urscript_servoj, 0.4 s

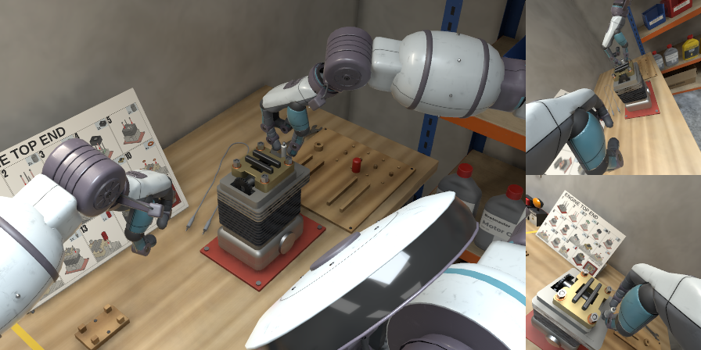R joints 13 102 40 122 89 -66 33, 636 -382 1047, 0 0 -100, 99 17 0, 5, tips 21 40 153, 24 76 155, 9 54 93. L joints 133 39 -76 119 90 -69 23, 617 -43 1047, 1 0 -100, -49 87 0, 12, tips 24 -35 134, 26 -81 136, 9 -54 93. Torso joints 290. Base. Camera -30 322 1786, 55 -53 -65, -70 -71 -1
servoj([0.2227, 1.7753, 0.7016, 2.1317, 1.5596, -1.1565, 0.5702]) # right
rq_move(245) # right
set_thumb([0.021, 0.040, 0.153]) # right
set_index([0.024, 0.076, 0.155]) # right
set_middle([0.009, 0.054, 0.093]) # right
servoj([2.3236, 0.6813, -1.3196, 2.0750, 1.5787, -1.2105, 0.3948]) # left
rq_move(229) # left
set_thumb([0.024, -0.035, 0.134]) # left
set_index([0.026, -0.081, 0.136]) # left
set_middle([0.009, -0.054, 0.093]) # left
set_torso([0.290])
set_base([0.000, 0.000, 0.0000])

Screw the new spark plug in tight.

rq_move(255) # right
set_thumb([0.022, 0.047, 0.152]) # right
set_index([0.025, 0.067, 0.154]) # right
set_middle([0.009, 0.055, 0.093]) # right
set_thumb([0.024, -0.034, 0.134]) # left
set_base([0.000, 0.000, 0.0001])
